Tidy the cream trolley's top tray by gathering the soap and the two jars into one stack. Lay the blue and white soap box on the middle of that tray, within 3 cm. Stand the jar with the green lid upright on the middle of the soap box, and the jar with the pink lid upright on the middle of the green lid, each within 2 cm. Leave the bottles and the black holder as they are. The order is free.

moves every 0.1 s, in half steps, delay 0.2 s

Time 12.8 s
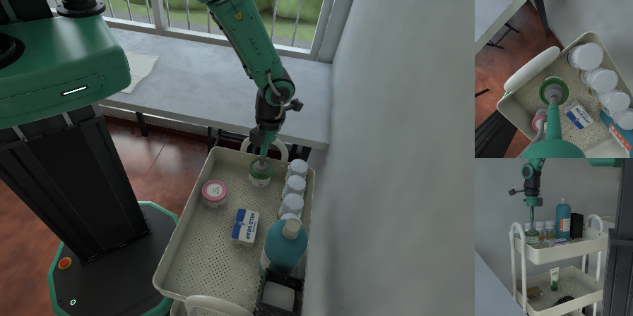C549 R523649372500600500567500426000e476517363

hold
R495480483
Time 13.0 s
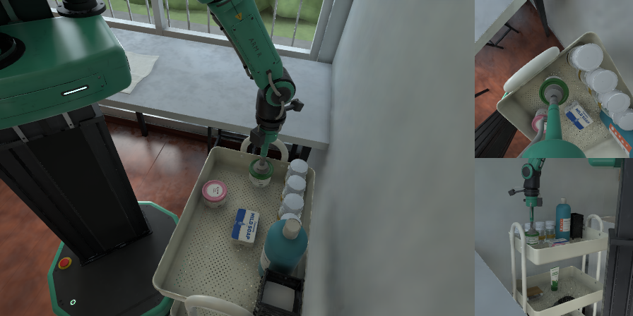C549 R524649372500600500567500426000e476518363

R489466466
R483470440
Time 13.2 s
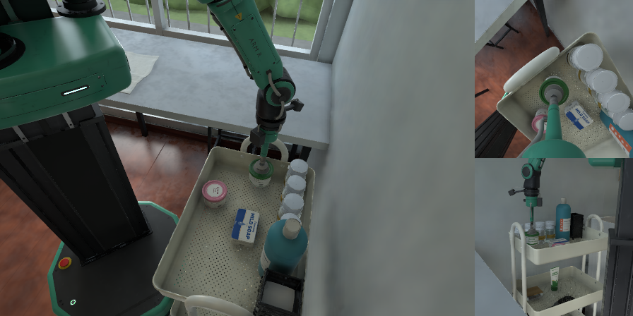C549 R524649372500600500567500426000e476518363

R472486417
R471494407
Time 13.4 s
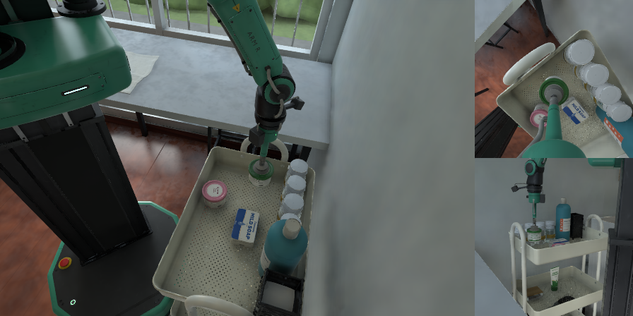C549 R523645369500600500567500426000e475513360

R473498406
R473504408
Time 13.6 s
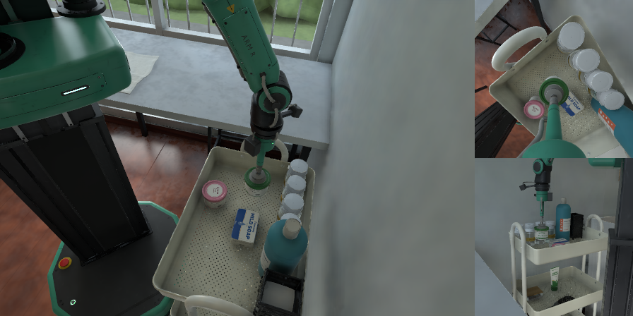C549 R519644358500600501567500426000e475510355

R474512416
R479524440
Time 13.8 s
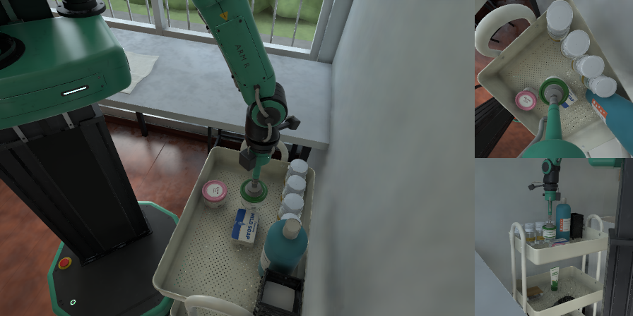C549 R517644348500600501567501426000e474508349

R489530464
R495526485
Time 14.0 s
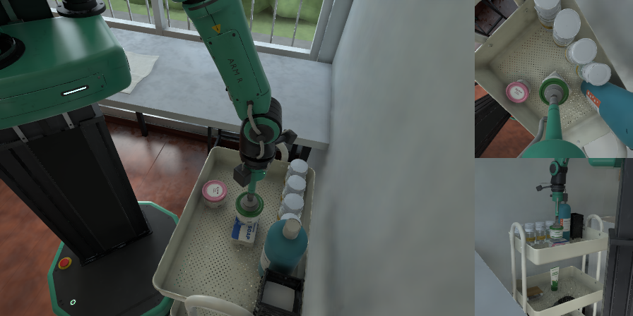C549 R514646339500600501567501426000e474508343

R500518494
R499508498
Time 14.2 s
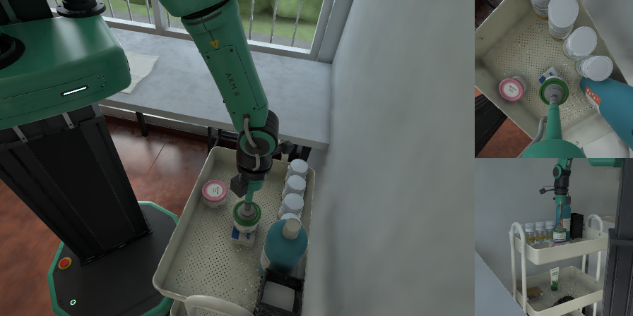C549 R513649336500600501567501426000e474511340

hold
hold
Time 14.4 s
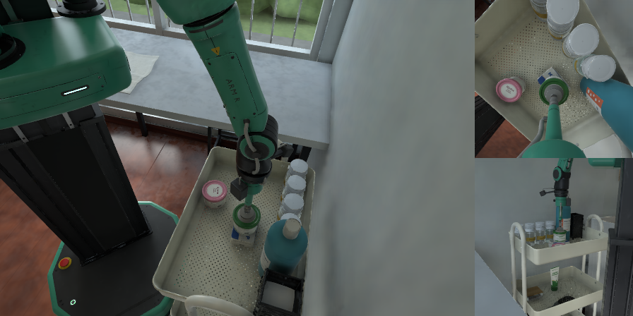C549 R513651336500600500567500426000e475513340

R497502499500500500530
hold
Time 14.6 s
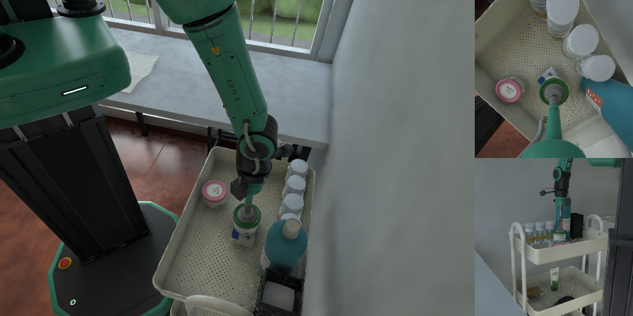C549 R513651336500600500567500426000e475513340

hold
hold
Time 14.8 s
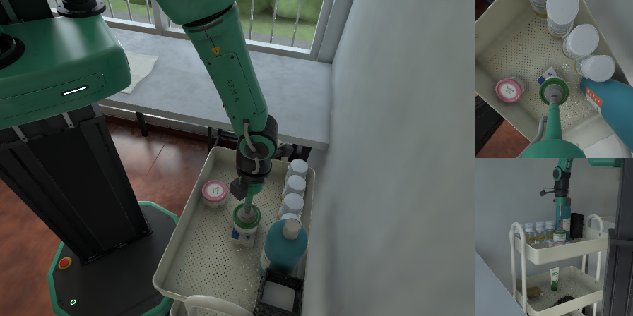C549 R513651336500600500567500426000e475513340

R498488501
R494466502
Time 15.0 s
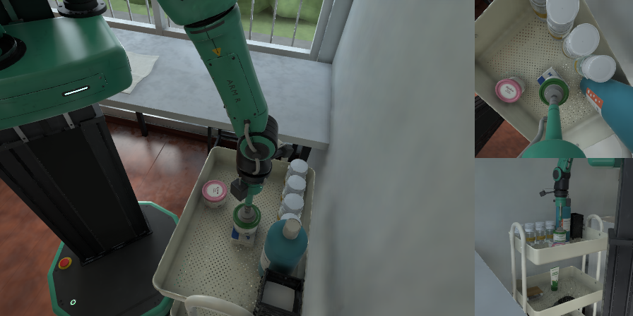C549 R513651336499600500567500426040e475513340

R482454516
R464458539
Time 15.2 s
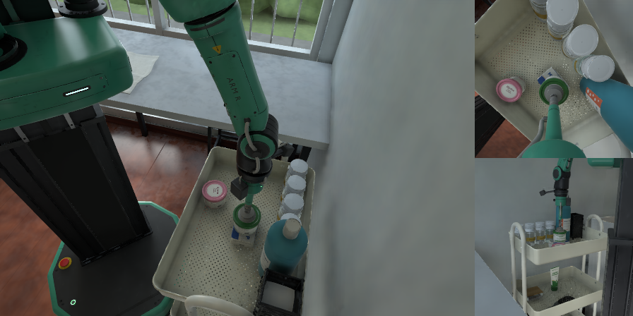C549 R513650336500600500567500426040e475512340

R448470556
R441486565
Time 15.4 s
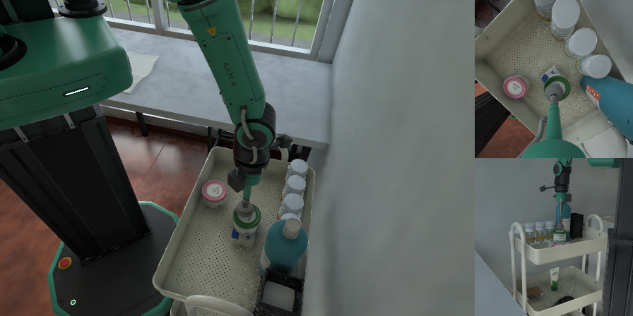C549 R511644339500600500567500426040e473507341

R439500565
R441508565
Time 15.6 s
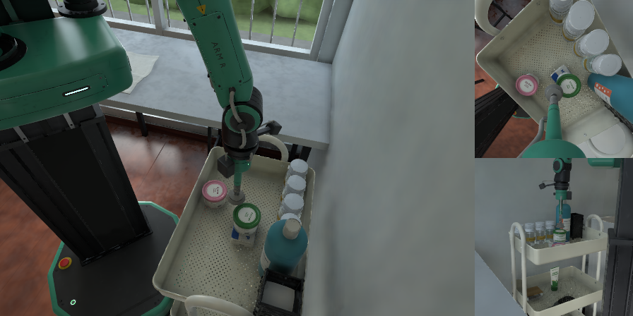C549 R506642343500600500567500426040e471502345

R452518553
R465532534
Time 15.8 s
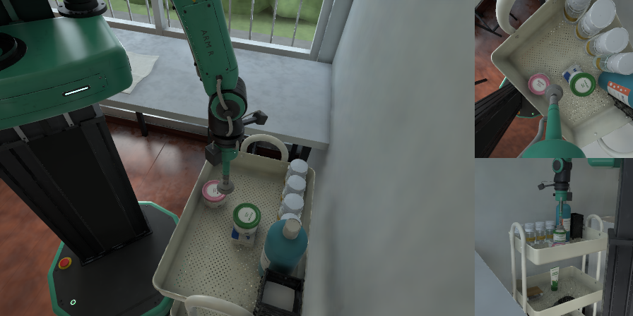C549 R498642353500600500567500426040e469500350

R480530517
hold
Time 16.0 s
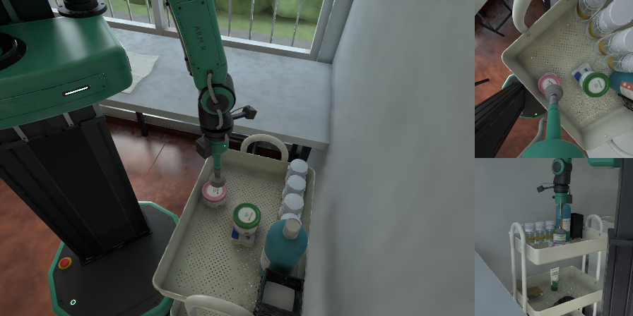C549 R493645358500600500567500426040e468500355

hold
R499498498
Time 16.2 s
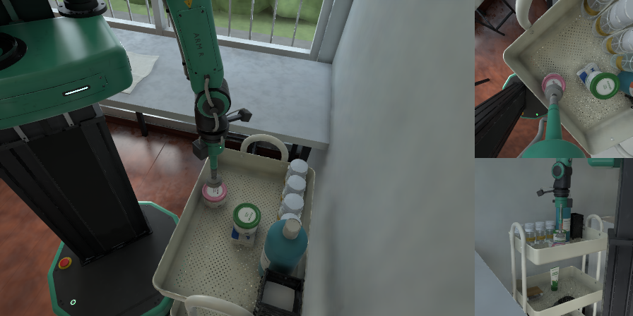C549 R492648359500600500567500426040e469503356

hold
R500510500
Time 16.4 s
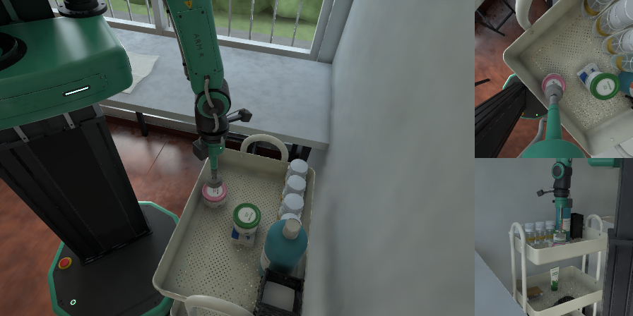C549 R492648359500600500567500426040e469503356

R501528502
R499542503
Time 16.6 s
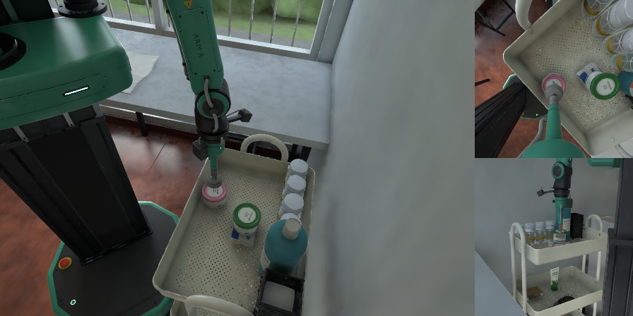C549 R492648359500600500567500426040e469503356

R501544502
R500536500
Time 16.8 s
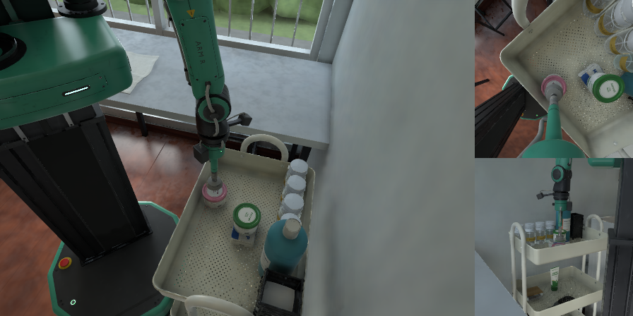C549 R492651360500600500567500426040e470506357

R497524499
R497514499
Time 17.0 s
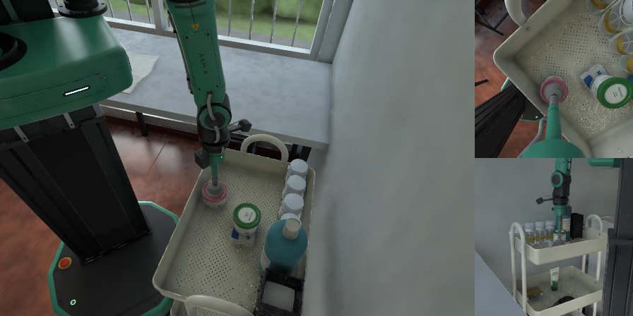C549 R492657360499600500567500426040e472510357

hold
hold
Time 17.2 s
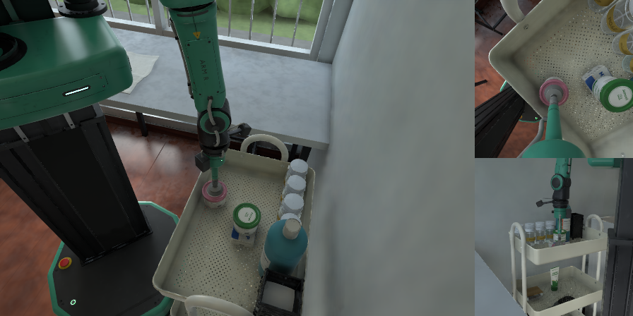C549 R492659360500600500567500426040e472513357

R497500499500500500460
hold
hold
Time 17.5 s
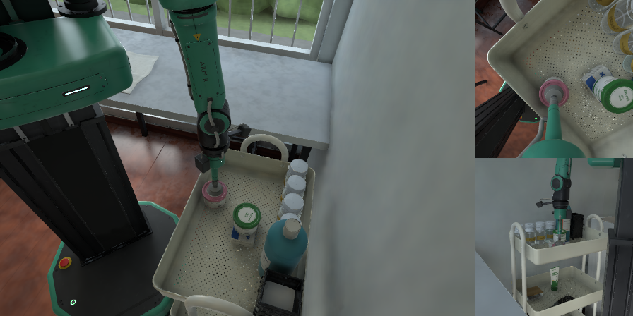C549 R492660360500600500567500426040e472514357

hold
hold
hold
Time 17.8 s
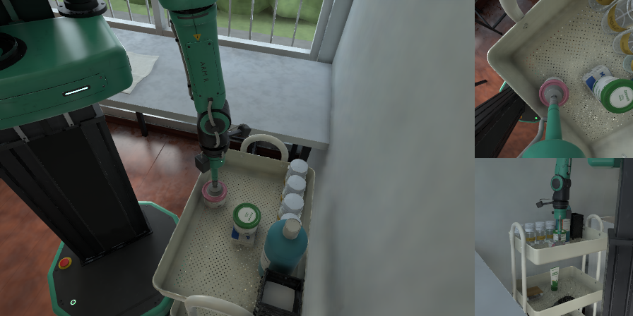C549 R492660360500600500567500426040e472514357

hold
hold
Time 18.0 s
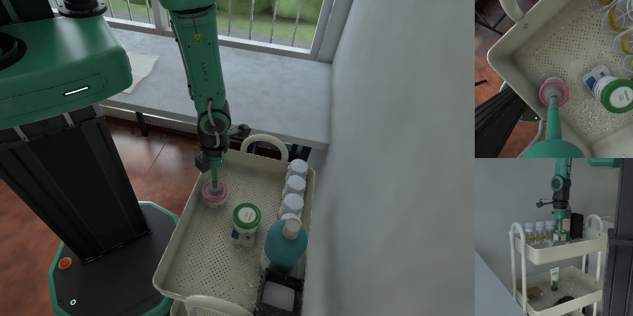C549 R492660360500600500567500426040e472514357

hold
hold
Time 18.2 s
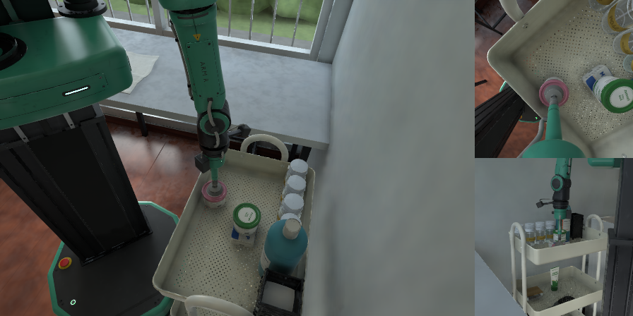C549 R492660360499600500567500426000e472514357

R502496499
R502486499
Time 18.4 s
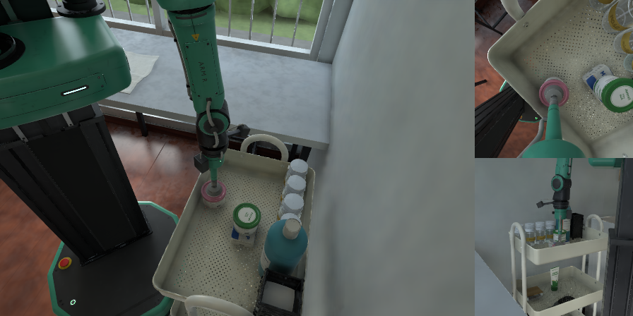C549 R492660360500600500567500426000e472514357

R502470499
R499452498
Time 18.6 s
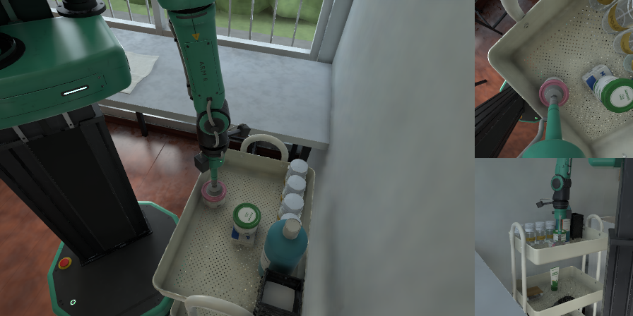C549 R492659360500600500567500426000e472514357

R497440499
R499430498
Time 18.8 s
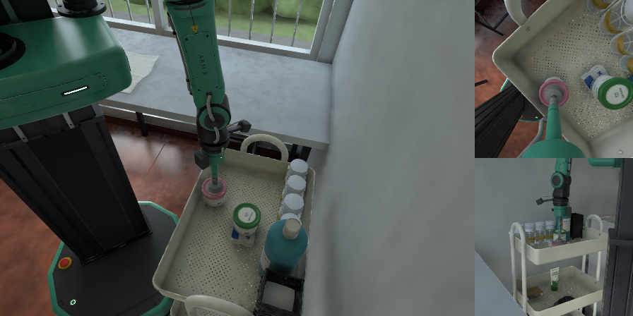C549 R492655360500600500567500426000e472511357

R501430497
R499456498
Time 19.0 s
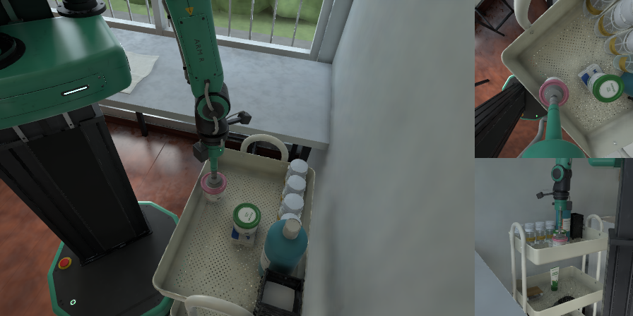C549 R492648360500600500567500426000e470505357

hold
hold
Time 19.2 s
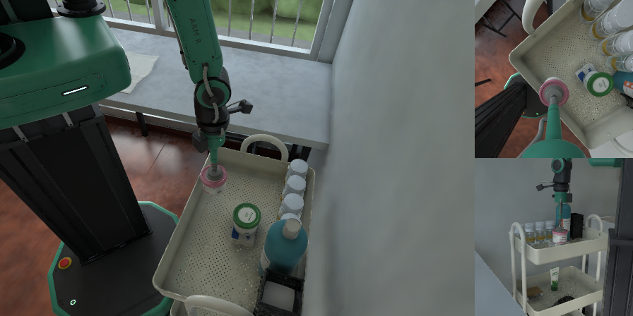C549 R492641360500600500567500426000e467498357

hold
hold
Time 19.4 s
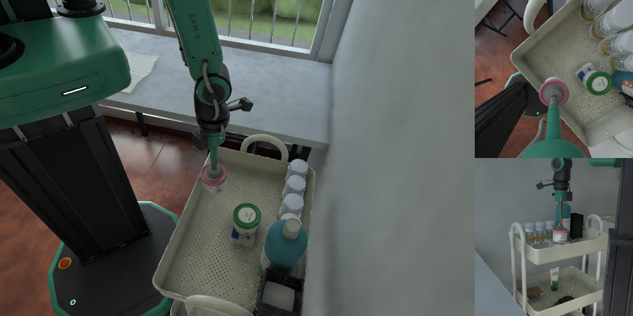C549 R492641360500600500567500426000e466497357

hold
hold
R501498496
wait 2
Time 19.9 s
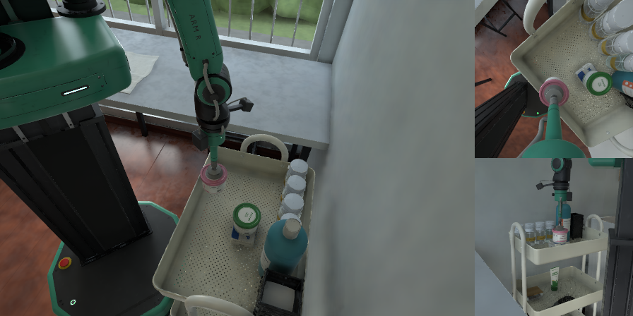C549 R492641360500600500567500426000e466497357

hold
R502478493
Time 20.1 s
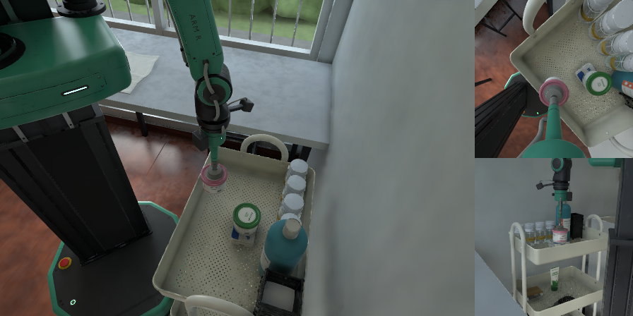C549 R492641360500600500567500426000e466497356

R508456487
R526450469
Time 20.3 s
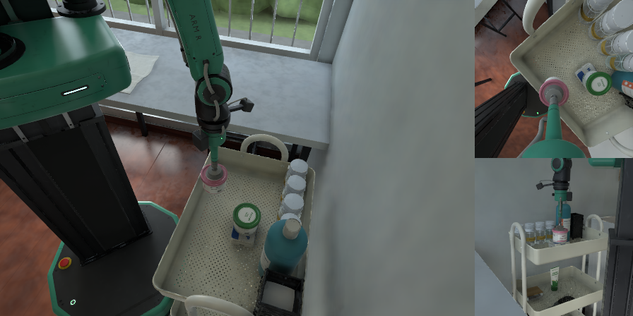C549 R492641360500600500567500426000e466497356

R543458449
R557474436
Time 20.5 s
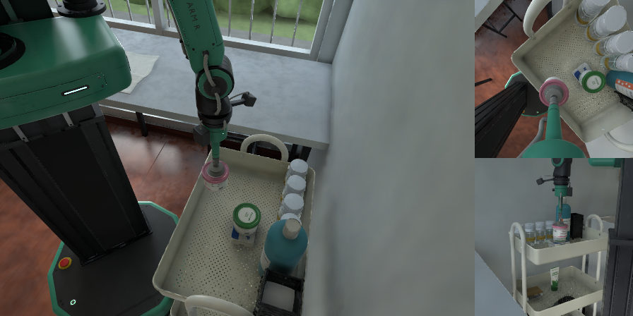C549 R494635358500600500567500426000e465493355

R559492429
R560504431
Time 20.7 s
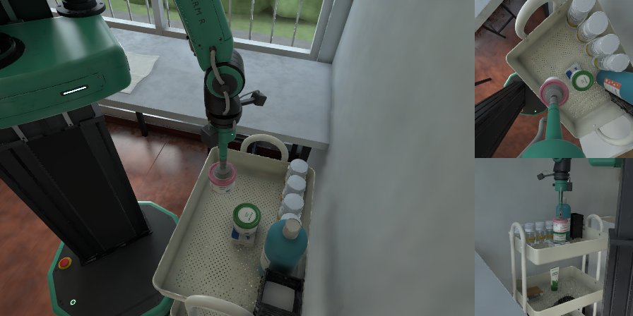C549 R499631352500600500567500426000e464491351

R554512437
R536524455
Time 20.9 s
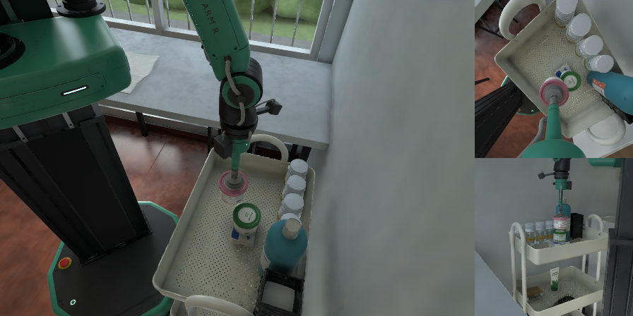C549 R506631344499600501567501426000e466493347

R519530475
R507526489
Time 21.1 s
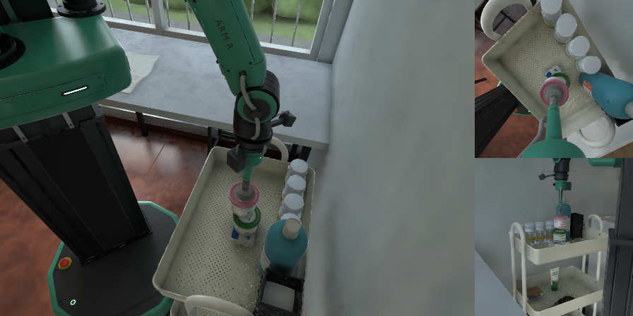C549 R512633338499600500567501426000e469496343

R503516495
R499508498
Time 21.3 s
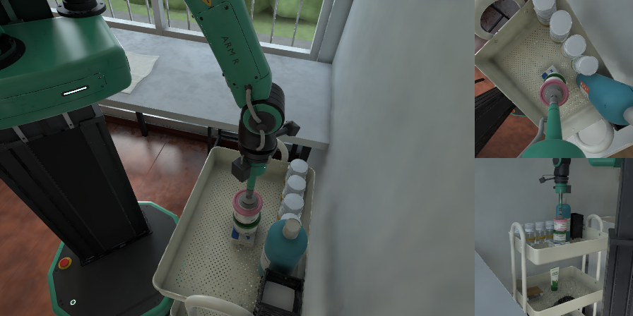C549 R513636337499600500567501426000e471500341

hold
hold
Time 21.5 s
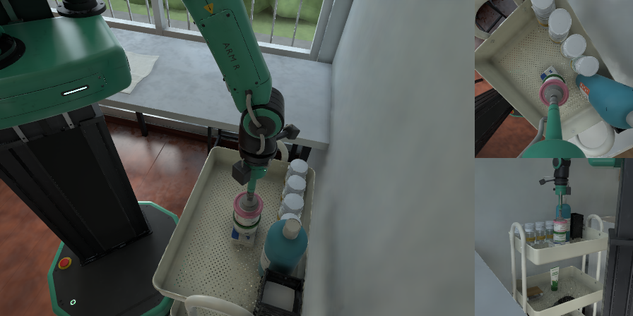C549 R513638336499600500567500426000e471502341

R499502498500500500530
hold
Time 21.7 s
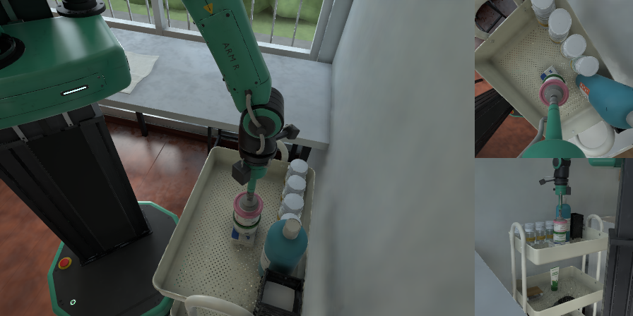C549 R513638336500600500567500426000e471502341

hold
hold
